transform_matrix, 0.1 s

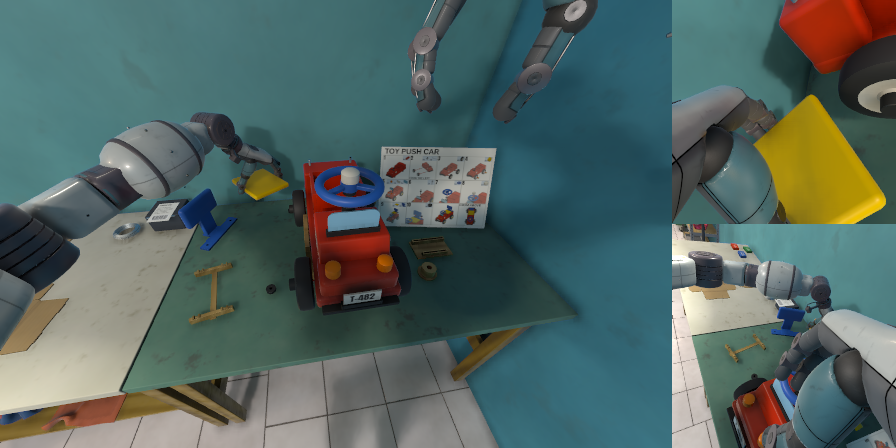R 451 -184 1362, -19 16 -97, 69 72 -2, 53, tips 21 21 153, 34 95 155, 9 94 154. L 970 156 981, 14 16 -98, -62 78 4, 119, tips 22 19 148, 30 -137 149, 6 -136 152. Base. Head -9 41. Camera 214 -12 1415, 74 -11 -66, -15 -99 0
right matrix: -0.693 0.695 -0.195 0.451 0.677 0.719 0.158 -0.184 0.250 -0.023 -0.968 1.362; gripper: 0.053; thumb: 0.021 0.021 0.153; index: 0.034 0.095 0.155; middle: 0.009 0.094 0.154
left matrix: -0.771 -0.621 0.140 0.970 -0.603 0.783 0.156 0.156 -0.206 0.036 -0.978 0.981; gripper: 0.119; thumb: 0.022 0.019 0.148; index: 0.030 -0.137 0.149; middle: 0.006 -0.136 0.152
base: 0.000 0.000 0.000
head: -0.149 0.722

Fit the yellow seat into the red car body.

right matrix: -0.693 0.695 -0.194 0.450 0.677 0.719 0.157 -0.185 0.248 -0.022 -0.968 1.362
left matrix: -0.689 -0.717 0.103 0.952 -0.694 0.694 0.191 0.140 -0.208 0.060 -0.976 1.031; thumb: 0.020 0.006 0.151; index: 0.030 -0.124 0.153; middle: 0.006 -0.126 0.154
head: -0.152 0.720
